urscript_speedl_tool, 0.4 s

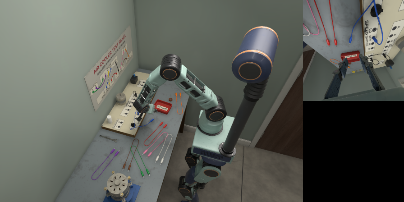R -24 1109 980, 20 79 57, -95 1 32, 44. Base. Camera 1245, -1 72 69, 100 2 0

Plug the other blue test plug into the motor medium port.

speedl(in_tool([0.096, 0.001, 0.128, 0.01, -0.53, 0.01]), a=5)
rq_move(174)
set_base([0.000, 0.000, 0.000])
